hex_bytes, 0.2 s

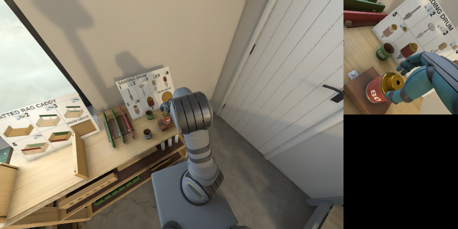R -40 585 502, 0 100 1, -66 0 75, 46, tips 12 10 104, 20 68 105, 5 69 105. Base. Camera 726, 0 77 64, 100 0 0

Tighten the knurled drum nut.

8008008008008008006D8800800800800800800800800800800800800
